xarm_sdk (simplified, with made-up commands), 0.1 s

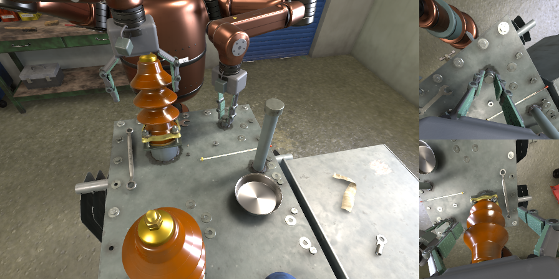R 576 -119 227, 0 0 -100, 0 -100 0, 138. L 523 130 43, 0 0 -100, 83 56 0, 28. Camera 1102 -116 594, -65 21 -73, 30 95 1
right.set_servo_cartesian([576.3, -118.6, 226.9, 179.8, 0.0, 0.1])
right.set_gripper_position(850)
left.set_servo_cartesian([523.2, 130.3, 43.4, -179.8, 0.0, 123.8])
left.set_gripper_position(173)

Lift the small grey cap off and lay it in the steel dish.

right.set_servo_cartesian([576.2, -119.2, 226.8, 179.8, 0.0, 0.0])
left.set_servo_cartesian([522.4, 128.6, 44.0, -179.8, 0.0, 143.5])
left.set_gripper_position(3)
